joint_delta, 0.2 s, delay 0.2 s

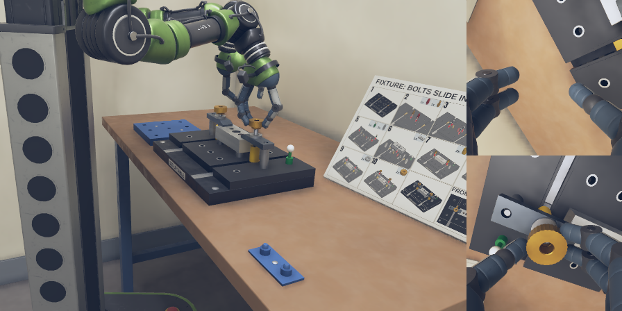R joints -46 -7 106 -38 -92 -102, 371 -13 157, -1 2 -100, -82 58 2, 29, tips 0 -23 145, 12 23 147, -12 24 146. L joints -7 -22 123 -6 -110 -6, 368 200 171, 50 -4 -87, -84 23 -49, 48, tips 0 33 145, 12 -32 147, -12 -32 147. Torso joints 795. Base. Camera 250 -1009 413, 6 94 -33, 100 -5 5

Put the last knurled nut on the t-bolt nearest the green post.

R503498485504516511485t500510497i500491498m500492498 L500500500500500500501t500500500i500499500m500499500 B500500500
